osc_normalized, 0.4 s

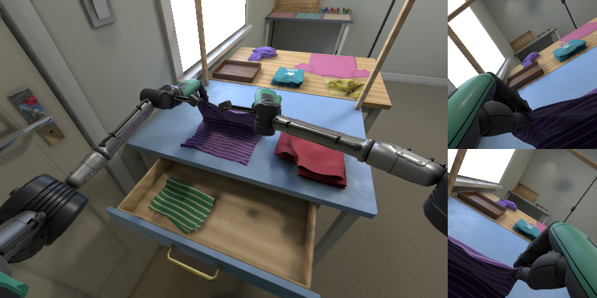R 716 64 909, 52 14 -84, 85 -6 52, 0, tips 12 40 125, 17 49 125, 4 49 126, -13 47 122, -27 49 109. L 749 262 903, 50 -20 -84, -85 11 -52, 0, tips 14 -44 125, 22 -54 126, 4 -52 126, -13 -47 122, -28 -49 109. Base. Head 14 36. Camera 150 22 1277, 69 20 -69, 24 -97 -4

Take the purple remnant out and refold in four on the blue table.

[-0.158, 0.030, -0.144, 0.000, 0.000, 0.000, 1.00, 0.000, 0.000, 0.000, 0.000, 0.000, 0.000, 0.000, 0.000, 0.000, 0.000, 0.000, 0.000, 0.000, 0.000, 0.000, -0.140, 0.027, -0.136, 0.000, 0.000, 0.000, 1.00, 0.000, 0.000, 0.000, 0.000, 0.000, 0.000, 0.000, 0.000, 0.000, 0.000, 0.000, 0.000, 0.000, 0.000, 0.000, 0.000, 0.000, 0.000, 0.000, 0.000]
